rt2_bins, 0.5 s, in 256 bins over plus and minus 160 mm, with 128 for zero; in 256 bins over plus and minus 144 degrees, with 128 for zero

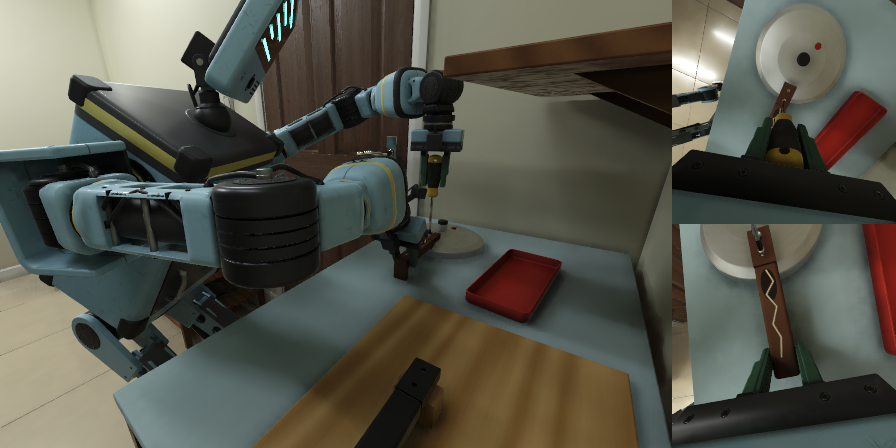R 538 66 43, 20 42 -88, 91 -42 0, 32. L 596 191 196, -1 0 -100, 97 -24 -1, 33. Base. Camera 540 -568 349, -23 91 -33, 97 24 -3

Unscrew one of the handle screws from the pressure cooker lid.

0 128 128 128 128 128 128 255 128 128 130 128 128 79 255 128 128 128
